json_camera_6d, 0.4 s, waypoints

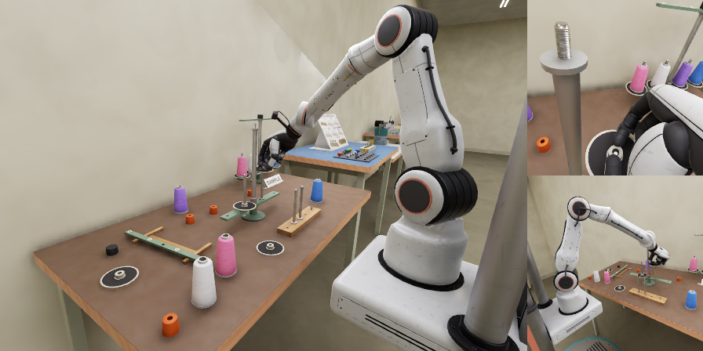R -8 -25 1097, -42 91 8, -33 -24 91, 6, tips 24 47 154, 25 83 156, 9 65 89, -15 60 80, -31 60 72. Base. Camera 458, 3 -96 -27
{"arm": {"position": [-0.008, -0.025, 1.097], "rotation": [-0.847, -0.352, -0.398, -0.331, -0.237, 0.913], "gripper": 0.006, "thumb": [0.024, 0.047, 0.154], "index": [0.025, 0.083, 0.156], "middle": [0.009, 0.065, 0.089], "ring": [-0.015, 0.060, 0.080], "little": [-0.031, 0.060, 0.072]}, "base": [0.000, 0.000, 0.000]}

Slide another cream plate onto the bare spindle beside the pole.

{"arm": {"position": [-0.009, 0.043, 1.116], "rotation": [-0.848, -0.352, -0.397, -0.330, -0.237, 0.914], "gripper": 0.000, "thumb": [0.025, 0.055, 0.151], "index": [0.026, 0.076, 0.152], "middle": [0.009, 0.064, 0.089], "ring": [-0.015, 0.061, 0.080], "little": [-0.031, 0.059, 0.073]}, "base": [0.000, 0.000, 0.000]}
